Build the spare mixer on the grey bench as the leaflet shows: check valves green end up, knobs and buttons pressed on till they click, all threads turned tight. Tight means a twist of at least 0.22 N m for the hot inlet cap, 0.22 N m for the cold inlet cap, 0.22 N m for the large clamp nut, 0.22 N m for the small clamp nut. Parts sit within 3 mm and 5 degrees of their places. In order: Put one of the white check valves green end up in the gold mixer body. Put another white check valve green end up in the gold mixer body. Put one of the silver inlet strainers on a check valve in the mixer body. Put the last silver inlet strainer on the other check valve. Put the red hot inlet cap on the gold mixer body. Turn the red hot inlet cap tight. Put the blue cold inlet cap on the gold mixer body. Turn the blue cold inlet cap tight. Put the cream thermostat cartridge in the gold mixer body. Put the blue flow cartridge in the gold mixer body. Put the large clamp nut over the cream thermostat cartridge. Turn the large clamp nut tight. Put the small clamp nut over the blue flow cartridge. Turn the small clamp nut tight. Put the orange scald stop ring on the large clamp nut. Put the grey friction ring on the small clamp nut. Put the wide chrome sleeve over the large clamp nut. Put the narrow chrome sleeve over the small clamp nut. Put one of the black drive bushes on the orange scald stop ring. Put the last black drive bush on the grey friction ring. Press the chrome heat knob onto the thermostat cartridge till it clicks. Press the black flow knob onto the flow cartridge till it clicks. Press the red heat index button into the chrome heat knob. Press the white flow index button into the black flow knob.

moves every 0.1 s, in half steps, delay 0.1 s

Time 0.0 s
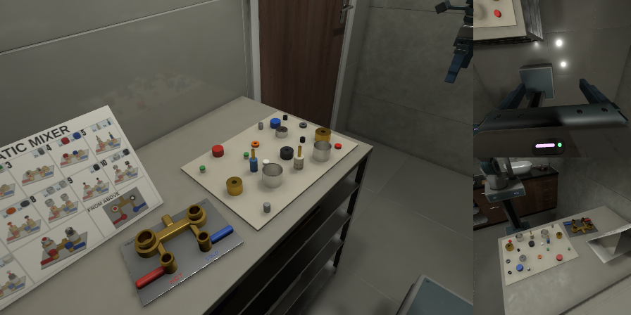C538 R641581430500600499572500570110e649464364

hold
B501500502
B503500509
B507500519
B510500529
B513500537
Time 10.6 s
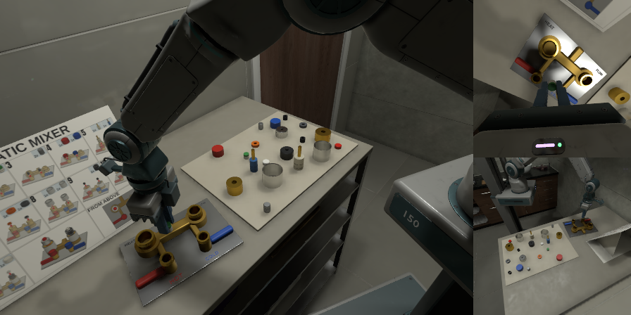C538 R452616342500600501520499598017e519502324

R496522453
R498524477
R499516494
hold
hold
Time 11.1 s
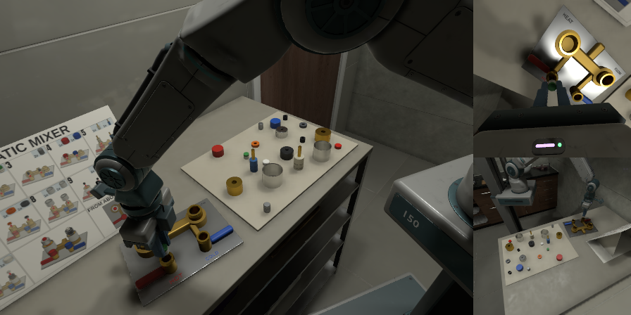C538 R451620334500600500520500598017e518505319

R500500500
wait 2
R498510501
R496520502
R496524500
R498524501
R500520500
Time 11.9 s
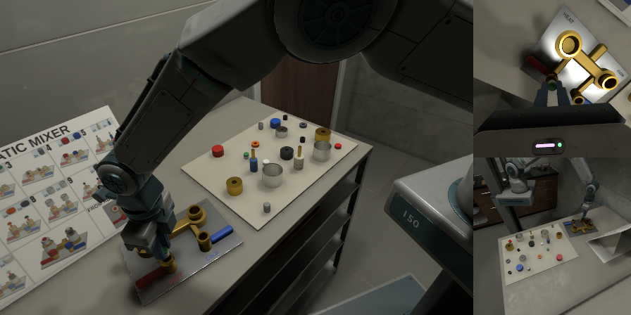C538 R451624334500600500520500598017e517507319

R500518500
R500514500
R500512500
hold
hold
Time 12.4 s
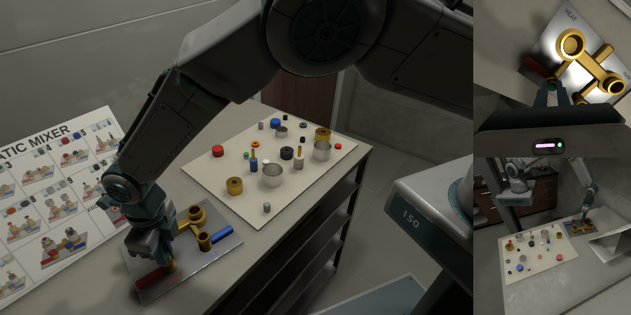C538 R451628334500600500520500598017e515510319

R500502500500500500513
hold
hold
hold
R499500503
R503488507
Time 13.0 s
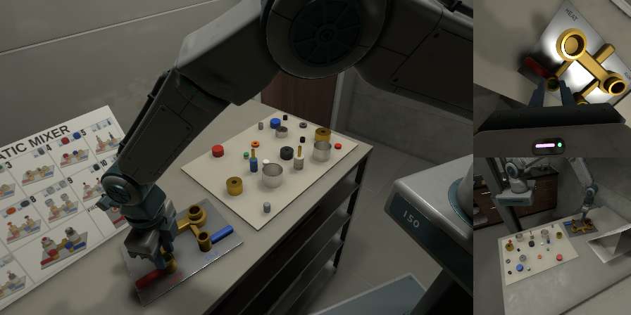C538 R451628333500600500520500598030e515510319

R508476516
R520468542500502500500
R534470568
R543480590500504500500
R546490598500506500503
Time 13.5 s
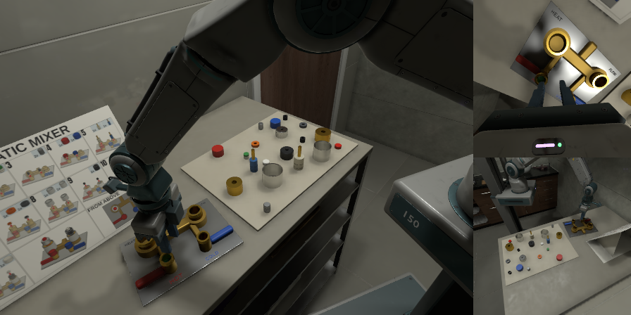C538 R455623342500600500521500598030e518504324

R550498600
R550500600500504500500
R550502600500504500500
R548502601500506500500
R548502601500506500500
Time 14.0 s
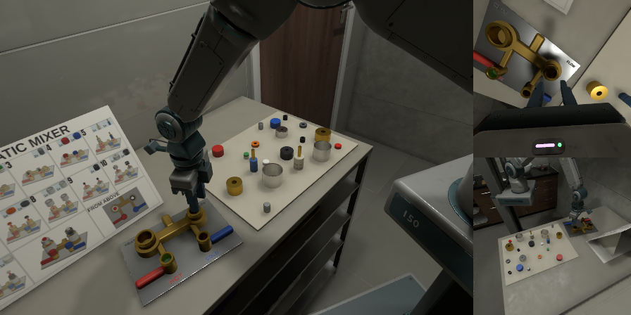C538 R467622368500600500525500597033e522499339

R550504600
R550502600500504500500
R550502600500506500500
R548502601502506499500
R548502601502504499500
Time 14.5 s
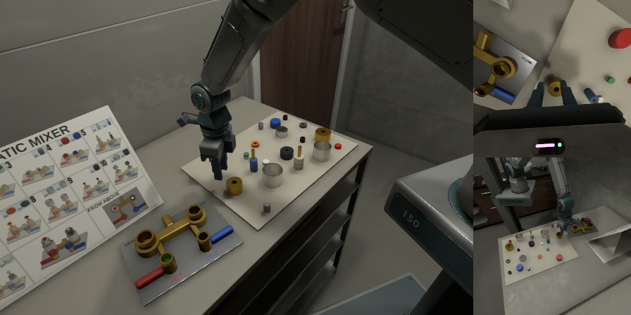C538 R480622394500600500530500595033e528499356

R548504597500504500500
R546506593500506500500
R542510584
R535514574500504500500
R527522556
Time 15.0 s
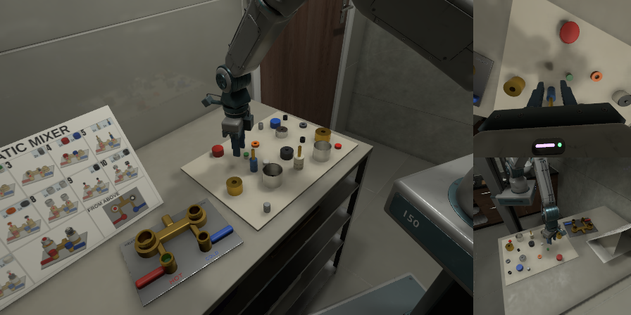C538 R493624419500600500534500594033e533502371

R518530538
R509526518
R503516505
R500506500
hold
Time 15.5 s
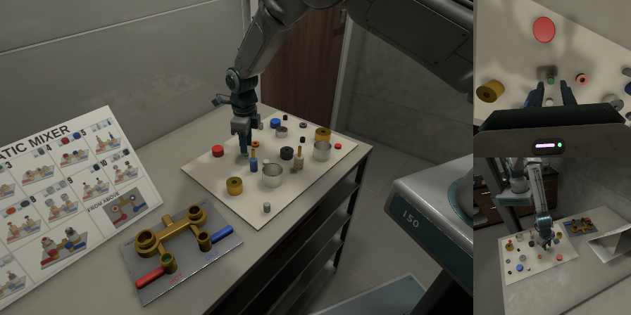C538 R497630428500600500535500594033e535508378

hold
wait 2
R499508498
R496518497
R496524495
R496524497
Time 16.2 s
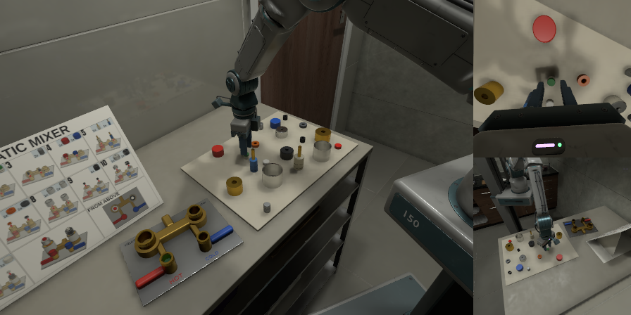C538 R497632427500600500535500594033e534509378

R499518498
R500512500
hold
hold
R500498500500502500467
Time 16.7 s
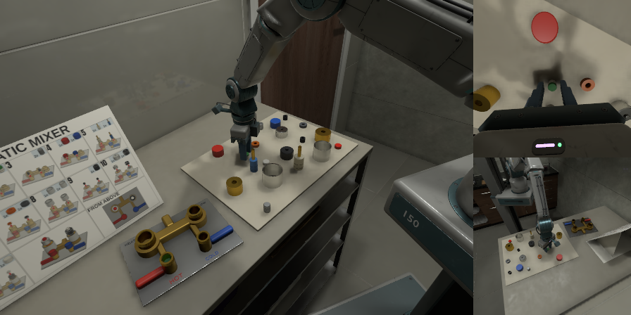C538 R496636427500600500535500594033e533512379

hold
R499500498
hold
hold
hold
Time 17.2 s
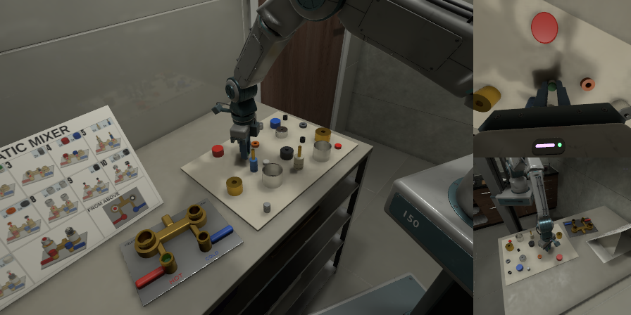C538 R496636427500600500535500593017e533512379

R502486499
R500468496
R493448477
R485438454
R477444429e492448437
R470458410
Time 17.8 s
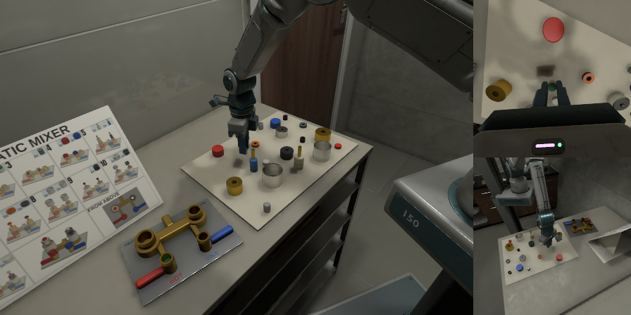C538 R495626422500600500536500593017e534504374

R465474399
R464484397
R465490395
R465492395
R465492395
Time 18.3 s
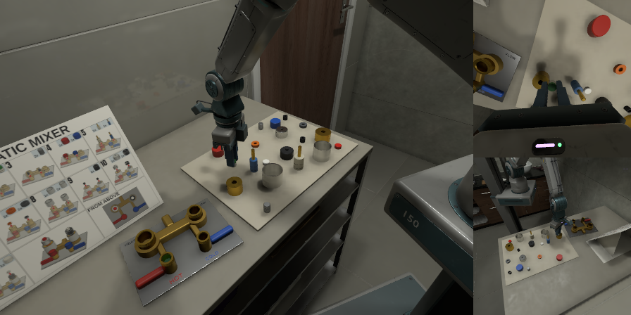C538 R486619397500600500536500593017e530495356

R465492395
R465492395
R465492395
R467492398
R468496405
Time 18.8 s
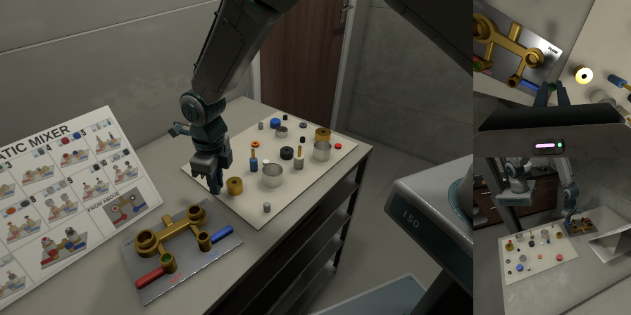C538 R477617369500600500536500593017e527492339

R470500413
R474508422
R481518442
R486526462498498501500
R494524483
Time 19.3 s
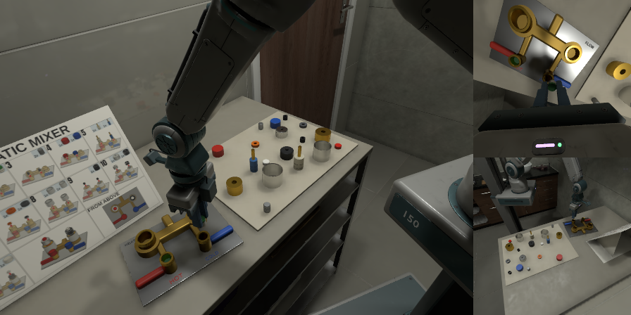C538 R470618348500600501536500593017e525494326

R497514495
R500506500
R500502500
hold
hold
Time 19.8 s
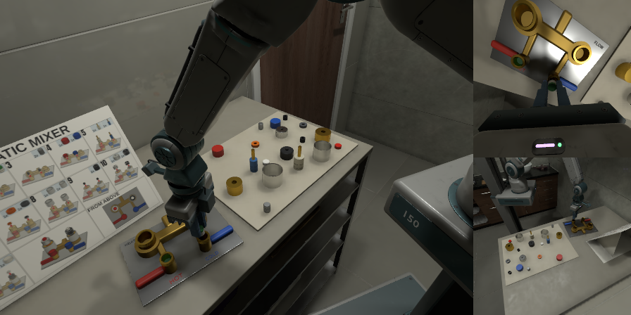C538 R469622346500600500535500594017e523496325

hold
R504510503
R504520505
R504524505
R501518502
R500516500
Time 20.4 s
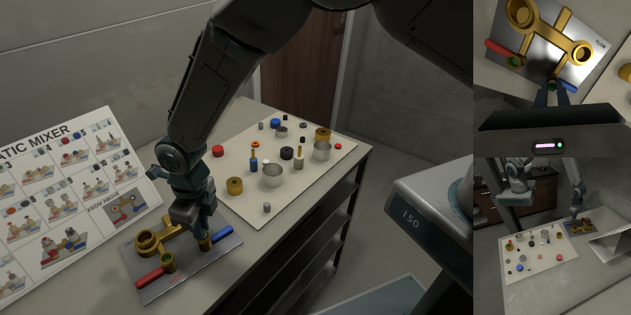C538 R469626346500600500535500594017e522498326

R500514500
R500510500
hold
hold
R500502500500500500513
hold
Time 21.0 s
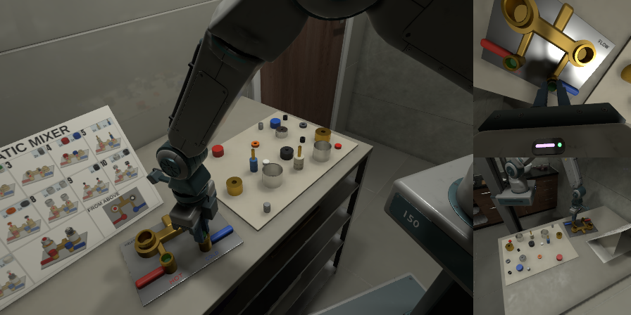C538 R469628346500600500535500594017e521500326

hold
hold
R504494505
R508482507
R526472517500502500500
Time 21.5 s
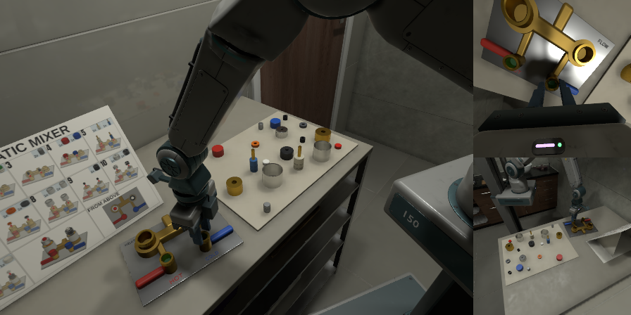C538 R470627346500600500535500594030e521499326

R553468532
R576474548
R587484556500502500500
R591496556502502499503
R591502556
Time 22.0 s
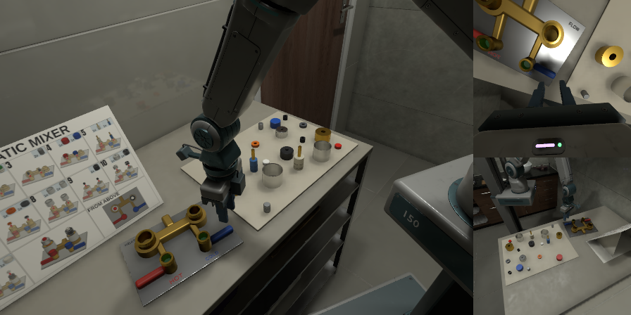C538 R486621357499600500537500593030e529489333

R585506553499502498500
R576512548
R561520540500502500500
R543528526
R526528517
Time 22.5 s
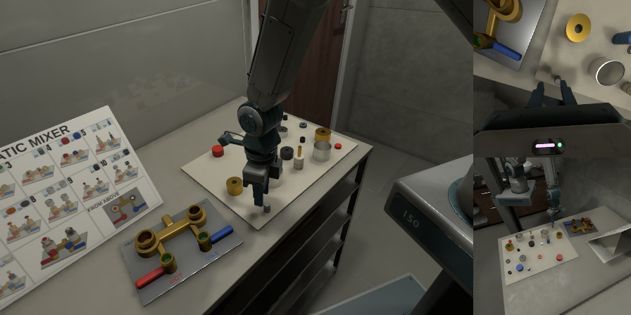C538 R506625369499600500538500593033e536485346

R510520506
R503512501
hold
hold
hold
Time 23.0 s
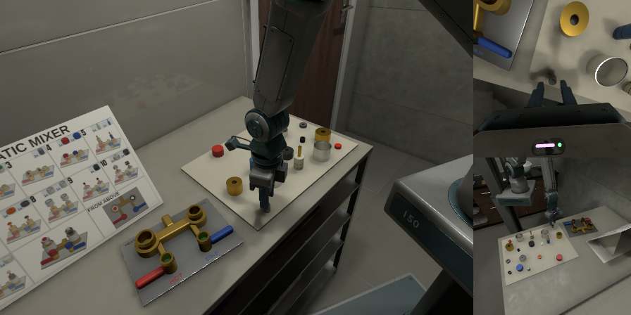C538 R508629370500600500538500593033e535488350

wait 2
R498508501
R497516504
R497524504
R499526503
R500520500
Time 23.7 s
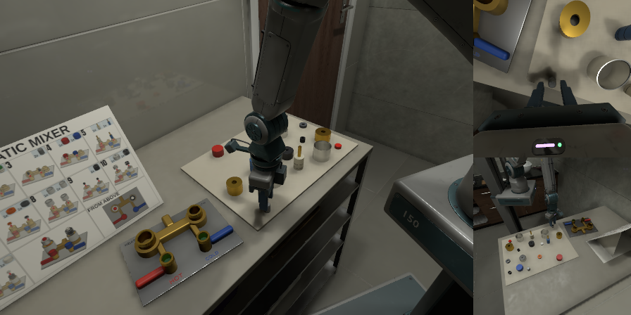C538 R508631371500600500538500593033e533490351

R499510498
hold
hold
R500500500500500500467
hold
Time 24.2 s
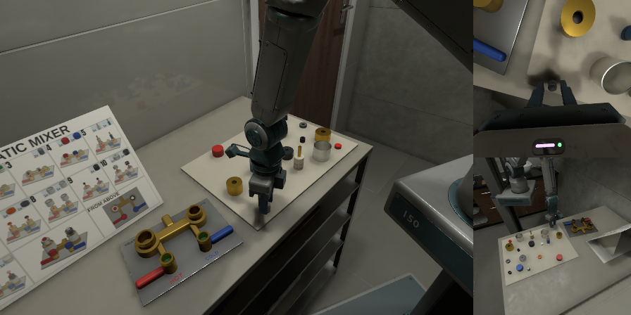C538 R508634371500600500538500593033e532492352

hold
hold
hold
hold
R499486498
R493470494
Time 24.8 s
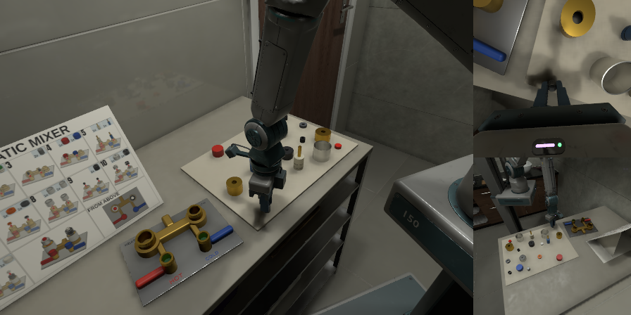C538 R508634371500600500538500593017e532492352

R470456479
R443450463
R422458448
R413468442
R407476440
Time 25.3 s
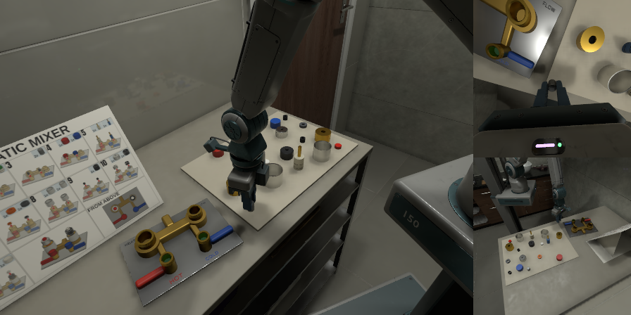C538 R495623362500600500538500593017e532487341

R405478439
R406480438
R407482440
R407484440
R411486443e472538456
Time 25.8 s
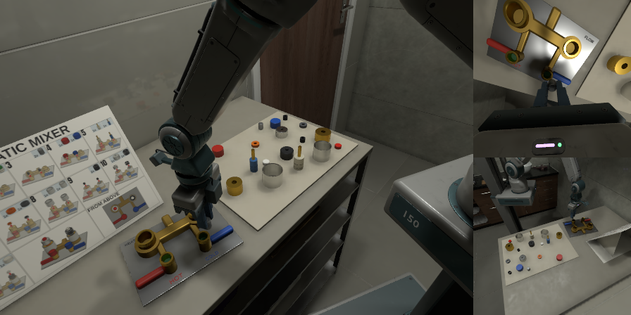C538 R470618347500600500538500593017e526492326

R420490447
R428498452
R445512464
R462522476
R481522489
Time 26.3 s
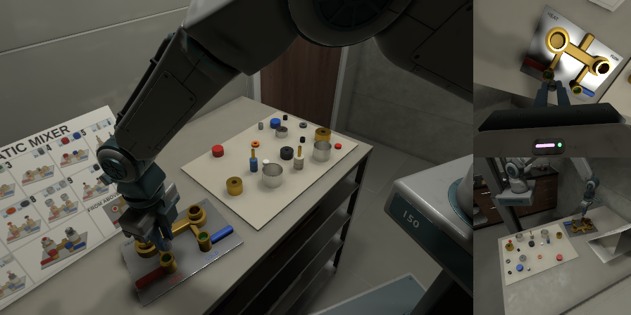C538 R452618335500600500538500593017e519503317

R494514496
R498506501
R501502502
hold
hold
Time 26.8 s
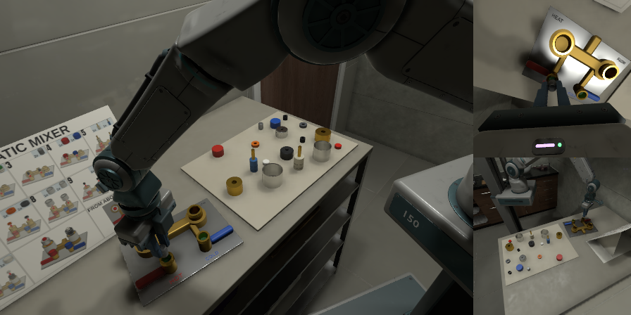C538 R450621334500600500538500593017e517506317

R500500500
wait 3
R500510500
R500518500
R500520500
R500516500
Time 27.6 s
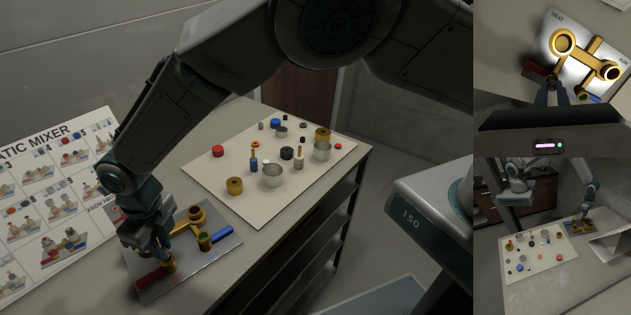C538 R450623334500600500538500593017e517507317

R500516500
R500520500
R500518500
R500514500
hold
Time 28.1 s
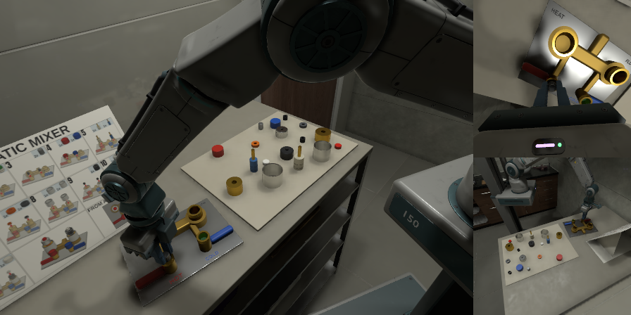C538 R450628334500600500538500593017e515510318

hold
R500502500500500500514
hold
hold
hold
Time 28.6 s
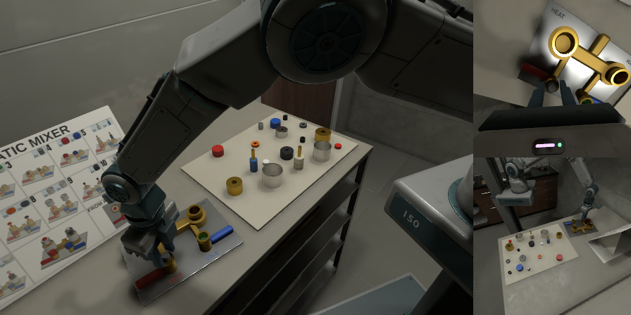C538 R450628334500600500538500593031e515511318

R500498500
R500486500
R503472505
R514462529
R527462556500502500500
R537470582
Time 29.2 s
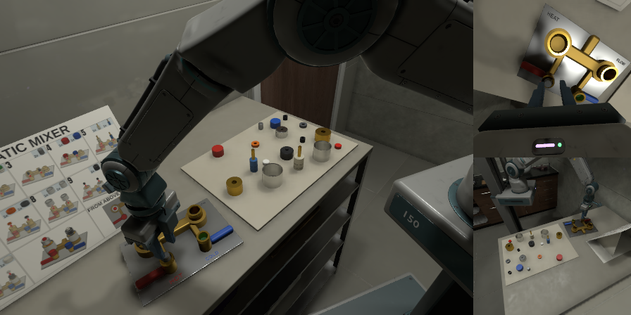C538 R452622338500600500538500593031e517507319

R541484596499504498500
R545496603499504498500
R545500603500506500500
R547502604
R546502602500504500500
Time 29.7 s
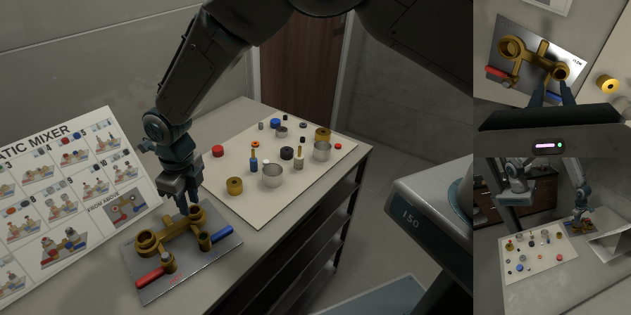C538 R463619363500600500542500591031e521500333

R545502603500504500500
R545502603502506499500
R547502604502506499500
R546502602
R545502603500504500500
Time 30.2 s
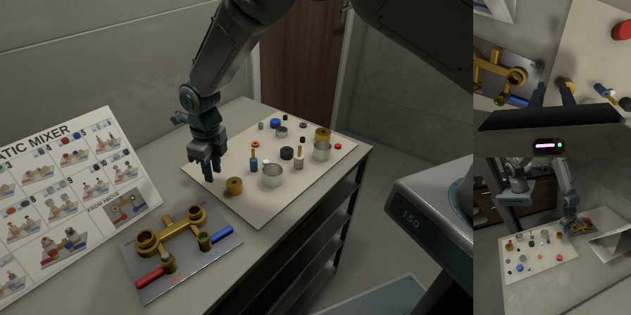C538 R475620390500600500545500589031e525499348

R545502603500506500500
R545502605500506500500
R547502604500504500500
R546502602500504500500
R546500602502506499500
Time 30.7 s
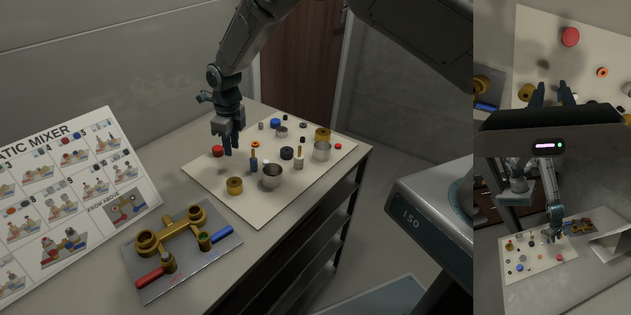C538 R487621417500600499549500587031e530502365

R546500602502506499500
R545502603
R545502603500504500500
R546502602500506500500
R545504600501506502500
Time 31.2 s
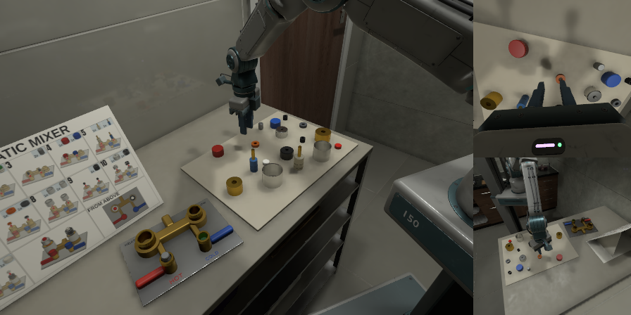C538 R499621444501600500553500585031e536510381

R543506595501504502500
R537510587500504500500
R533514575
R525524557503502501500
R516530539503502501500
